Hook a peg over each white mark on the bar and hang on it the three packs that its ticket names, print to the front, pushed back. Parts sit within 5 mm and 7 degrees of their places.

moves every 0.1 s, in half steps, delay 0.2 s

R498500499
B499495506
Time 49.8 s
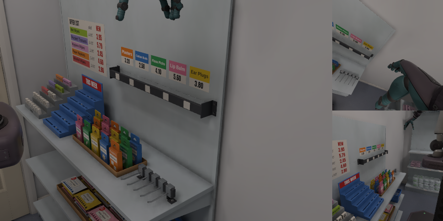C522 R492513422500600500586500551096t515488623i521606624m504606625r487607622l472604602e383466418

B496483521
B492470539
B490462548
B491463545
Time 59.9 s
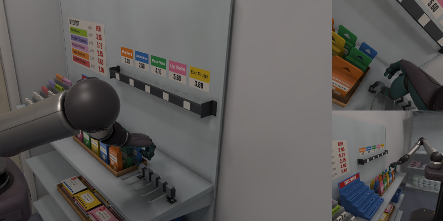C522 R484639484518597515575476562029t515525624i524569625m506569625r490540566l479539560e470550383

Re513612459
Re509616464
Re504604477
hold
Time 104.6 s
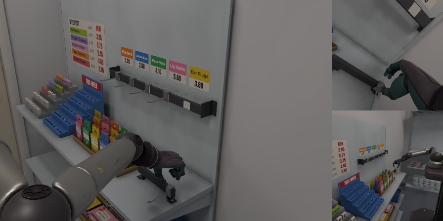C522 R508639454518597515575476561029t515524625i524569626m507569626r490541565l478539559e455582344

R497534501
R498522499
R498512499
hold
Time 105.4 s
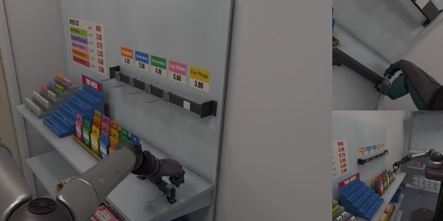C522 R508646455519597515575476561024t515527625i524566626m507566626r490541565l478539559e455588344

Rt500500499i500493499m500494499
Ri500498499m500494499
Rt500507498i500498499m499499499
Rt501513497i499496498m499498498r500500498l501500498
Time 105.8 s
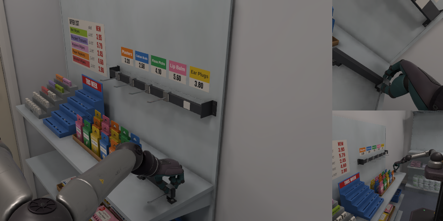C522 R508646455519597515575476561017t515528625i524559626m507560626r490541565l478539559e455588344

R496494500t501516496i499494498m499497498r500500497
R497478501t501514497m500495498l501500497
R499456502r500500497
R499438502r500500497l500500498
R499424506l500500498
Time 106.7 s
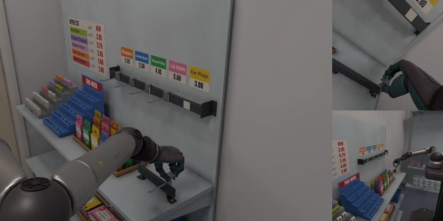C522 R508633456519597515575475561014t515530625i524560625m507560625r490540560l479540555e455577345

R505376549499498502500e513422543
R505376549t502513496r500501498l500501498e512428548
R505376549499500502500e511434550
R505376549e510440551
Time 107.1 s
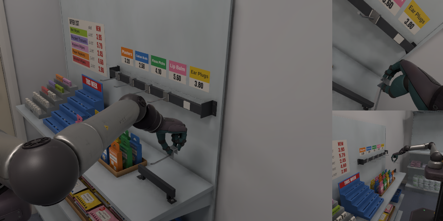C522 R510613463518597515575477562014t515530625i524560625m507560625r490541557l478541553e458563351

R507378550499500502500e511444554
R512382552e515450561
R523402558e522462567
R534426562e528476573
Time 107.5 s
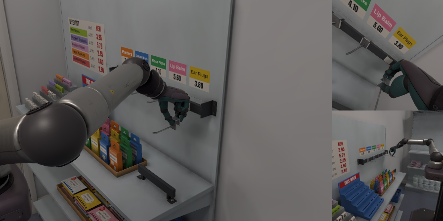C522 R512592472517598514576478562014t515531625i524560625m507560625r490542556l478541551e460552360

R540456556
R535478544
R522490526
hold
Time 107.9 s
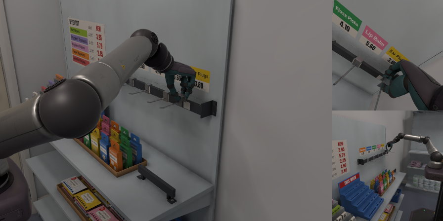C522 R517578482516598514576479562014t515531625i524560625m507560625r490542556l478541551e464547372

hold
hold
hold
hold
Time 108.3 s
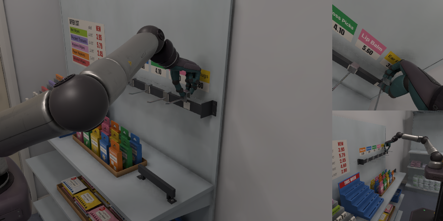C522 R520577486516598514576479562014t515531625i524560625m507560625r490542556l478541551e466547376

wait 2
R503500504499500502500
R509502509
R514504512498502504500
R514506512
R507510508
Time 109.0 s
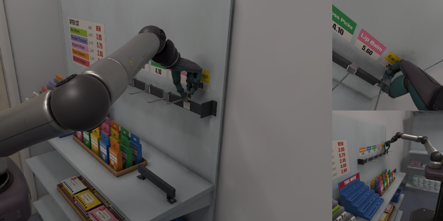C522 R521578486516598513576480562014t515531625i524560625m507560625r490542556l478541551e466547377

R502514501
R498520499e505514498
R498526499
R498528499500500500500
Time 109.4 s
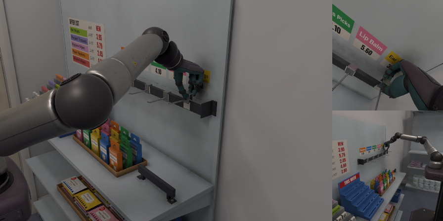C522 R523580488515598512577481561014t515530624i524560625m507560625r490542556l478541551e467547379

R496526498t501510498i499495499m500496499r499501500
R496518498504500493500t500503499i500498499m500499499r500501500
R495508497509500487500t500499500i500501500m500501500r500499500
R494502494513500484500t500497500i500503500m500503500r500499500
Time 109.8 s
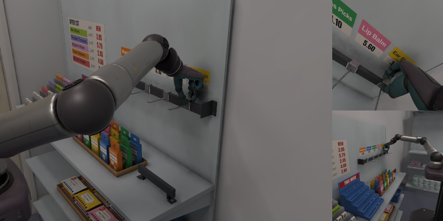C522 R522584488515598513577481561015t515530625i524560626m507560625r490542556l478541551e468549378

R494500494512500486500t500496500i500505500m500505500
R495500497508500490500
Rt500498500
hold
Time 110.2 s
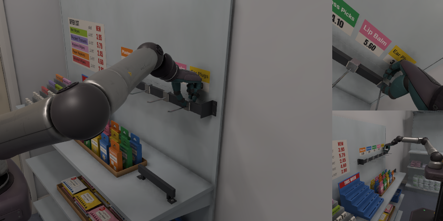C522 R522585487523596519575471560021t515527625i524563625m507564625r490542556l478541551e466550374

Rt500498500
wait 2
R496480498e500500500
R491462495t500504500i499496500m500496500r500499510l501498509
R474456490498500499500
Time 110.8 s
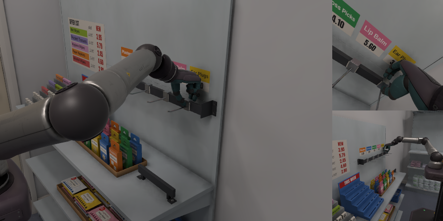C522 R522585487524595519574469560024t515526624i524565625m507565625r490542556l478541551e466550373

R451464482496500500500t500505500
R419480473493500501500t500501500e469466474
R395490467492500502500t500505499i500497499m499497499r500500499l500500499e462466465
R382500462489502503500t500501500i500499500m500499500r500499500l500499500e457464462
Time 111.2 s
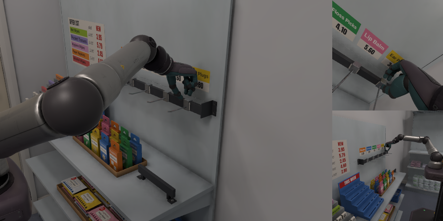C522 R517579485524595518574470560016t515530624i523561625m507562625r490540566l479539560e464547372

R376504464487502502500t500505499i500498499m500497499r500500499l500500499e456462469
R376514480487502502500t500498501i500502501m500501501r500500501l500500501
R380526502487500502500t500500501
R392542534487500502500
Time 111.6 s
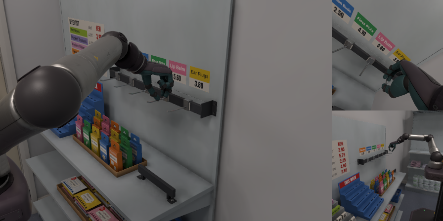C522 R497579479523597512575474561011t515533624i523559625m507559625r490540565l479539559e457541366

R402554558487500502500m500501500e512456586
R411560574487500502500e522460610
R414562578487500502500e521466623
R414562578487500502500e516472632
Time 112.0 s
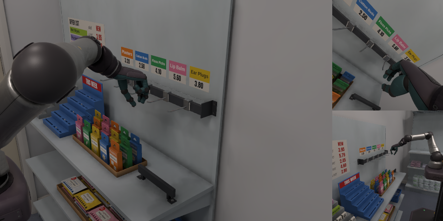C522 R479586485522597505575480562014t515532625i524561626m506561625r490540566l479539560e454533372

R414562578487500502500e513482637
R414560578487500502500e510492643
R415560576487500502500e509504646
R415562576487500502500e503514648
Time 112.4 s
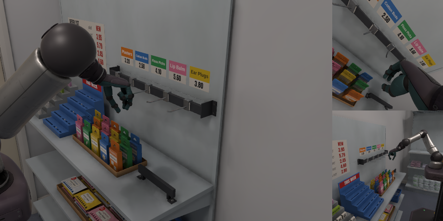C522 R464597498521598497576486564014t515532625i524561626m506561625r490540566l479539560e458527395

R415562576488500500500e499524648
R414562578488500500500e490534647
R415562576488500500500e483542643
R420560575488500500500e477546633
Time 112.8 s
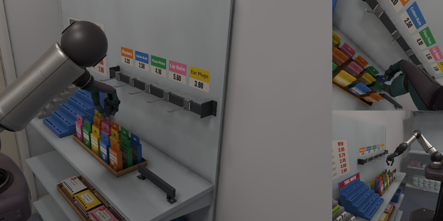C522 R450608512520597490576491564014t515532625i524561626m506561625r490540566l479539560e459529420

R427558570490498501500e476548619
R444548556493498501500e477542592
R460536540e479532566
R478520520e490520535
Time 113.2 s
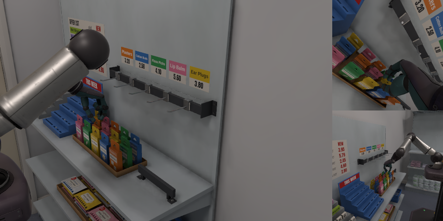C522 R436619525519597483576497565014t515532625i524561626m506561625r490540566l479539560e455536443

hold
hold
hold
hold
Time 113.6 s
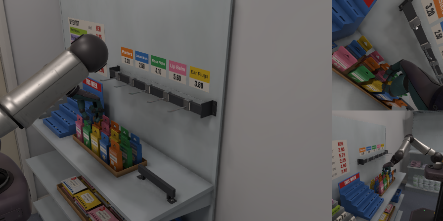C522 R433623529519596482576497565014t515532625i524561626m506561625r490540566l479539560e453541452

hold
hold
R502498496
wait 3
R500512496
R500526496
R500536496
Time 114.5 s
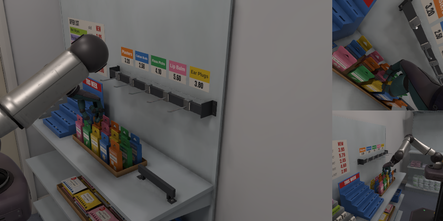C522 R433623529519596482576497565014t515532625i524561626m506561625r490540566l479539560e453541451

R501534498
R499522497
R499510497
R499502497
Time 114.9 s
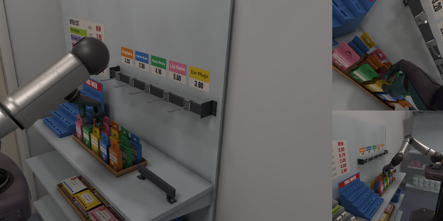C522 R433629529519596482576497565014t515532625i524561626m506561625r490540566l479539560e453543453

Rt500507500i500494500m500495500
hold
Rt500507499i500493499m500495500
Rt500506499i500493499m500495500
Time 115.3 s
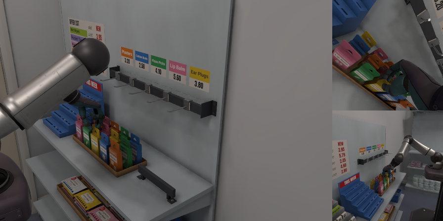C522 R433630529519596482576497565009t515535625i524559626m506559625r490540566l479539560e453543454

R499494497m500495500
R499478497t500501500i500499500m500497500
R501456498t500506498i499499499m500499499r500500499l500500499e499484486
R501430498t501511496i499497498m500497497r500500497l501500497e496472477
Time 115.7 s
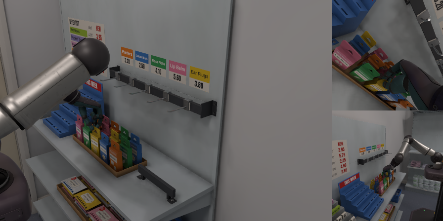C522 R433629529519596482576497565000t515539625i524553626m506554626r490540566l479539560e453543453

R500410496t501513495i498495498m499496497e493464471
R499390497i499494498m499495497r500500497e487454465
R500380496m499494497r500500497l501500497e485450462
R509380489i499493497e487452457
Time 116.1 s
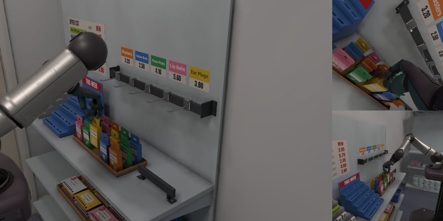C522 R433617529519597482576497565000t515541624i524554626m506555625r490540563l479539557e453539450

R518392476r500500497e493456446
R540420451500502500500i498494498r500500497l500500498e507462426
R562448429e518468405
R579470411r500501497l500500498e527476389
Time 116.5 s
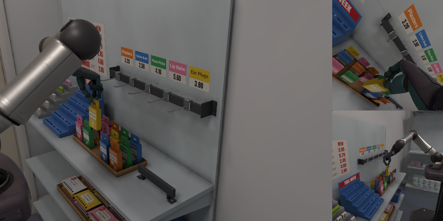C522 R435598527519597482576497565000t515541624i524553625m506555625r490540560l480539555e451531442

R584480405e526482382
R585484403e522490377
R587484404m500495498r499501499l500501499e516496376
R588484402500502500500e511502376
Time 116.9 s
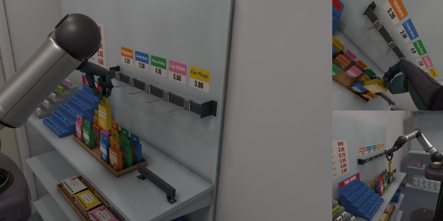C522 R448592512519597482576497565000t515541624i523554626m506554625r491541557l479539553e454526424

R588486402e508508379
R586486401r500502499l500501499e504514381
R585486403e500520384
R585484403e496526386
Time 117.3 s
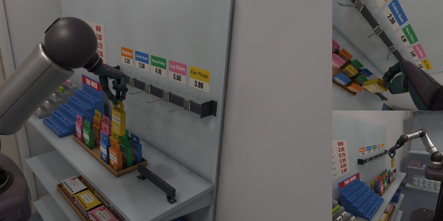C522 R463590496519597482577497564000t515541624i523554626m506555625r490541557l479540552e457526403

R586484406e491530392
R587484413498502499500e490532406
R584486425e491530424
R582488451e501526453
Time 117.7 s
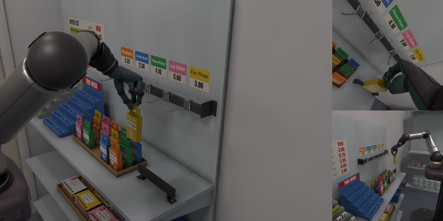C522 R479587479519597482577497564000t515541624i523554626m506555625r490543556l478541551e456530383

R576490478
R565494497
R552494506
R531496506501500498500
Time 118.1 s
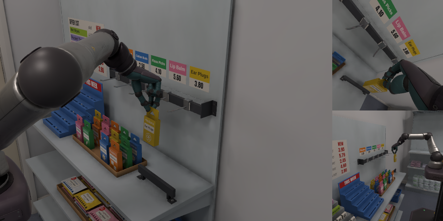C522 R493586472518597482577497564000t515541624i523554626m506555625r490543556l478541551e456535373

hold
hold
hold
R498498499
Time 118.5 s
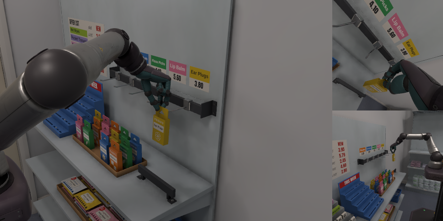C522 R498585473519596482577497564000t515541624i523554626m506555625r490543556l478541551e458536374

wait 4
R497498501
R495498502
hold
hold
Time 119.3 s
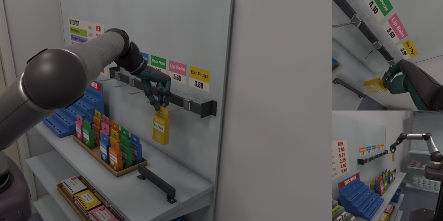C522 R498585473519596482577497564000t515541624i523554626m506555625r490543556l478541551e458535374

R498500499
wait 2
R503500504504502497500
R509500509506502494500
R513502514505502491500e507504508
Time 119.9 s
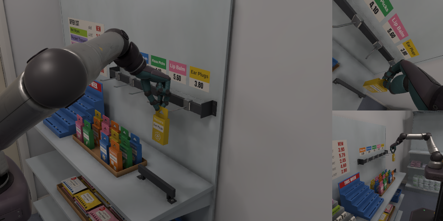C522 R498585473519596482577497564000t515541624i523554626m506555625r490543556l478541551e458535374

R518502517505502491500e509506512
R520504518e512506516
R520504518e513506518
R520506518e514506519
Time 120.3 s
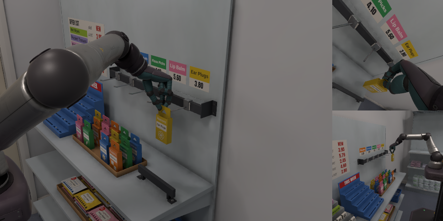C522 R501586475523596484578492562000t515541624i523554626m506555625r490543556l478541551e458536376

R522506519e515508522
R525504521e516508525
R529504523e517510528
R529504523e517510528
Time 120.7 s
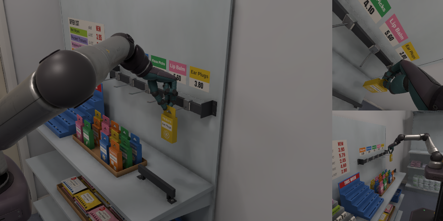C522 R505587479524596485578491562000t515541624i523554626m506555625r490543556l478541551e461537379

R525502521t501508498i499495498m500496498l500501500e513510526
R516500513t500503499i500498499m500499499l500501500
R507498508t500499500i500501500m500501500l500499500
Rt500497500i500504500m500503500l500499500
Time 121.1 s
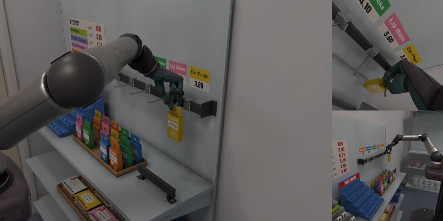C522 R510588482523596485578491562000t515541624i523553626m506555625r490543556l478541551e463539383

Rt500497500i500504500m500504500
Ri500503500m500503500
Rt500498500i500502500m500501500r500499502l501499502
hold
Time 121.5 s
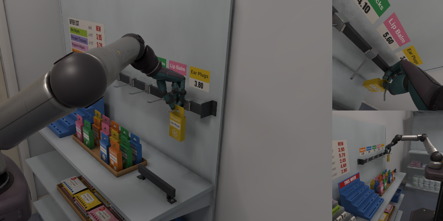C522 R511588484524596485578491562004t515538624i524556625m507557625r490543556l478541551e464539385

hold
Rr500499502l500500501
hold
Rr500500501
Rm500501500
hold
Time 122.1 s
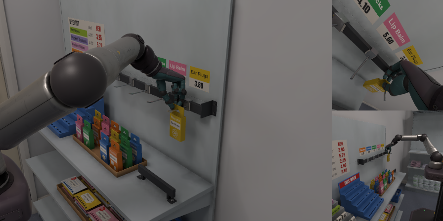C522 R511588484524596485578491562007t515536624i524558625m506558625r490542559l478540553e464539385

hold
R495478497t500497500i500502500m499504501r500500502l501500502
R487462495t500496500i500503500m499505501l501499504
R458460488e482478488
R427474483m500501500r500500502l500500504e477476480
R395490479499500502500m501499499l500500502e471472475
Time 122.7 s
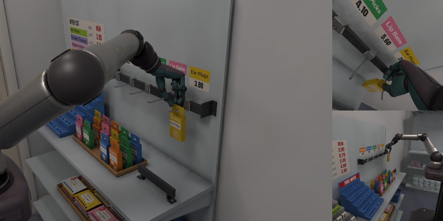C522 R510584483524596485578490562013t515533624i524560625m506562626r490542561l479539556e463538384

R376502480r500500502l500500502e469470478
R372520500498498504500r500500502e478472502
R377536524e491474534
R390550554r500500502e504478571
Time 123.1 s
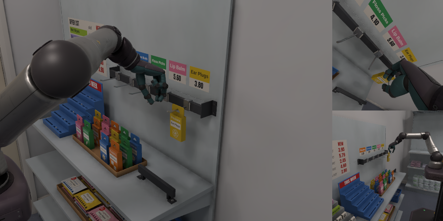C522 R492582480523596485578491562014t515532624i524561625m506562625r490542563l478539559e458533380

R400558573498498504500r500499501e513484596
R409564582e517492614
R412566586r500499501e517500623
R412566586499498502500e514508629
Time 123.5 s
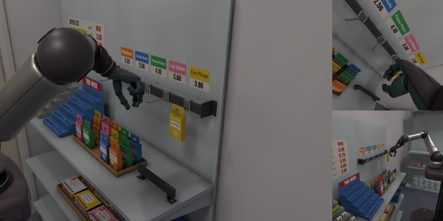C522 R474591490522596484577493563014t515532624i524561625m507562625r490541565l478539559e458529389

R412564586e507516632
R412564586499498502500e504524634
R413564587e496532635
R413566587501498503500e490538634
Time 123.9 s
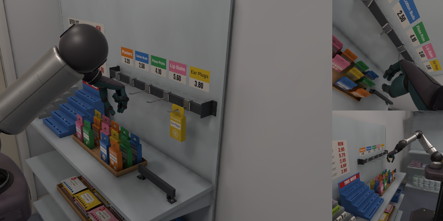C522 R459603505521596483577494564014t515532624i524561625m507562625r490540566l478539559e460530411

R418564587501498503500e485546631
R435562592e483552623
R460558594499500502500e480556610
R484546583499500502500e483550584
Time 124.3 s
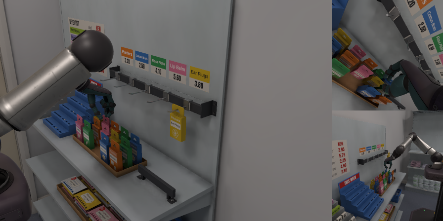C522 R444614521520597483576495565014t515532624i524561625m507562625r490540566l478539559e459536435

R498532563
R503516536
hold
hold
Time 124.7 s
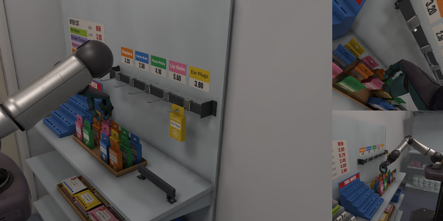C522 R441622534519597482576497564014t515532624i524561625m507562625r490540566l478539559e456544451

hold
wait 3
R503498495
hold
hold
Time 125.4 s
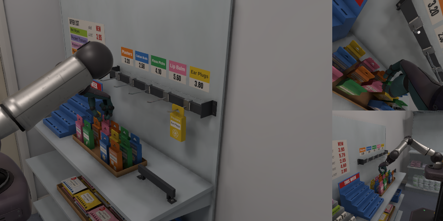C522 R441623536519597483576497565014t515532624i524561625m507562625r490540566l478539559e456545452

hold
hold
R498512499500498500500
R496526498500496500500
R496536498
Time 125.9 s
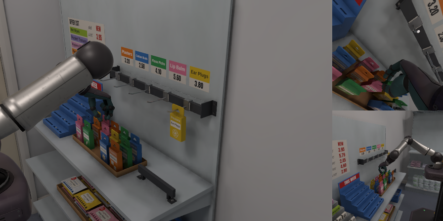C522 R442623535519597483576496565014t515532624i524561625m507562625r490540566l478539559e456545452

R497534496
R499522497
hold
hold
